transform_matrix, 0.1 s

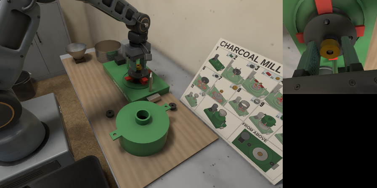R 543 124 128, 0 0 -100, -100 -6 0, 39. Base. Camera 243 -420 521, 37 64 -67, 87 -50 1
matrix: 0.064 -0.998 0.001 0.543 -0.998 -0.064 0.002 0.124 -0.002 -0.001 -1.000 0.128; gripper: 0.039
base: 0.000 0.000 0.000

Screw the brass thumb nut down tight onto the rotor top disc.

matrix: 0.569 -0.822 0.000 0.543 -0.822 -0.569 0.002 0.125 -0.002 -0.001 -1.000 0.128
